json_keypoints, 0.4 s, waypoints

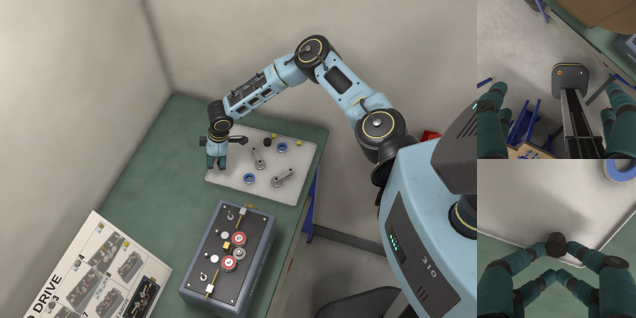R 406 -567 888, 20 -4 -98, 17 98 0, 20, tips 18 -18 131, 19 19 131, -19 6 127, -19 -7 127. L 379 161 1217, 0 0 -100, 0 -100 0, 112, tips 19 66 131, 19 -66 131, -19 -66 131, -19 66 131. Base. Camera 419 207 1978, -7 -57 -82, -96 25 -10
{"right": {"points": [381.2, -562.0, 1005.4, 402.2, -586.5, 888.0, 409.1, -546.8, 887.9], "thumb": [18.3, -17.9, 130.6], "index": [18.6, 18.6, 131.4], "middle": [-18.6, 5.8, 127.1], "ring": [-18.6, -6.5, 126.9]}, "left": {"points": [379.1, 161.2, 1337.2, 379.0, 95.3, 1217.2, 378.9, 227.0, 1217.2], "thumb": [18.6, 66.1, 131.0], "index": [18.6, -66.1, 131.0], "middle": [-18.6, -66.1, 131.0], "ring": [-18.6, 66.2, 131.0]}, "base": [0.0, 0.0, 0.000]}

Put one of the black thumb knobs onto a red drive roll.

{"right": {"points": [383.5, -498.1, 1084.4, 396.9, -522.7, 967.0, 411.1, -501.3, 966.9], "thumb": [18.3, -5.8, 126.7], "index": [18.6, -0.9, 124.1], "middle": [-18.6, 0.9, 124.2], "ring": [-18.6, -0.9, 124.5]}, "left": {"points": [378.4, 161.7, 1337.4, 378.5, 95.7, 1217.5, 378.3, 227.4, 1217.3]}, "base": [0.1, 0.0, 0.000]}
